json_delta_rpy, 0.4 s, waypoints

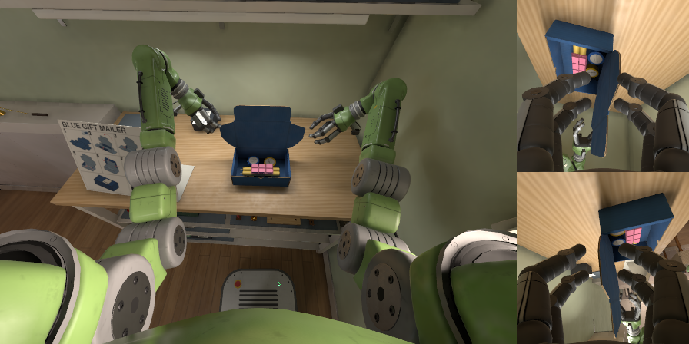R 634 -232 1042, 9 67 -74, -97 24 9, 38, tips 19 -27 147, 18 27 147, -18 27 147, -18 -27 146. L 637 168 1089, 2 -51 -86, 99 15 -7, 31, tips 18 25 146, 18 -22 145, -18 -22 145, -18 22 145. Base. Head 0 55. Camera 107 -1 1530, 57 0 -82, 0 -100 0

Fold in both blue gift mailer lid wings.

{"right": {"position": {"x": 18.7, "y": 7.8, "z": 16.7}, "rotation": {"roll": 8.6, "pitch": -6.1, "yaw": 10.8}, "thumb": {"thumb_x": 0.0, "thumb_y": -0.1, "thumb_z": 0.0}, "index": {"index_x": 0.0, "index_y": 0.2, "index_z": 0.0}, "middle": {"middle_x": 0.0, "middle_y": 0.2, "middle_z": 0.0}, "ring": {"ring_x": 0.0, "ring_y": -0.1, "ring_z": 0.0}}, "left": {"position": {"x": 28.0, "y": 12.8, "z": -8.4}, "rotation": {"roll": -9.0, "pitch": -4.2, "yaw": -9.4}, "grip": 0.30, "thumb": {"thumb_x": 0.0, "thumb_y": 2.2, "thumb_z": 0.8}, "index": {"index_x": 0.0, "index_y": -4.9, "index_z": 1.5}, "middle": {"middle_x": 0.0, "middle_y": -4.6, "middle_z": 1.1}, "ring": {"ring_x": 0.0, "ring_y": 4.5, "ring_z": 1.2}}, "base": {"forward": -0.1, "left": 0.3, "turn_left": 0.0}}
